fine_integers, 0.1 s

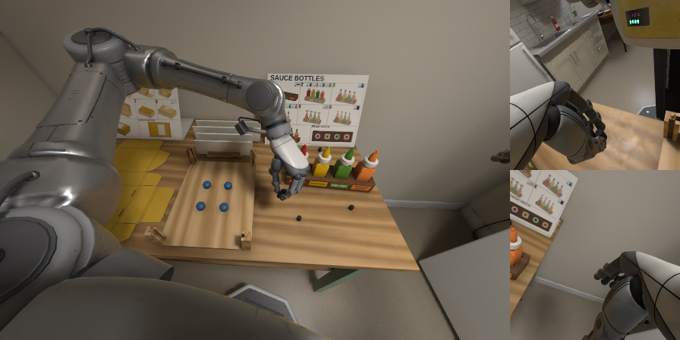R 538 -439 247, 0 0 -100, 100 0 0, 104, tips 9 -10 133, 25 112 135, 6 113 135, -11 113 131. L 400 45 150, -19 8 -98, 40 91 0, 3, tips 17 -39 133, 26 -63 136, 6 -54 134, -11 -47 60. Base. Camera 129 24 534, 62 22 -75, 33 -94 0
53841,-43942,24733,-22206,-22206,23,10370,876,-997,13307,2487,11225,13492,649,11269,13534,-1136,11309,13134,39963,4470,14995,-6080,-28746,-566,285,1678,-3943,13342,2588,-6338,13559,630,-5357,13434,-1065,-4675,6035,0,0,0

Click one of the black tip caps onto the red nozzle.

53827,-43934,24706,-22199,-22203,21,10370,877,-993,13308,2491,11221,13493,655,11266,13535,-1140,11305,13136,43402,3890,16023,-3548,-29207,-382,0,1578,-5142,12942,2373,-5290,13180,626,-5279,13385,-1064,-4682,6034,7,-3,1
